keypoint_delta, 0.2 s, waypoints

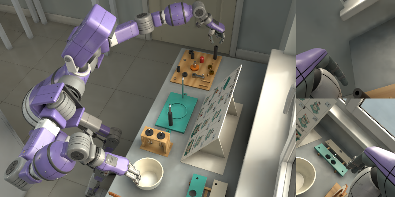R -181 1035 560, 0 100 0, 99 0 -12, 96, tips 15 -12 123, 21 106 124, 4 106 125, -13 107 122. L 283 1162 1421, 0 100 0, -99 0 13, 16, tips 15 -25 124, 15 -69 126, 6 -43 74, -10 -40 66. Base. Camera 1287, -6 75 66, 100 8 0

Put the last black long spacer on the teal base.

R500500500 L499523492495500501504500499t500500500i500501500m500500500r500500499
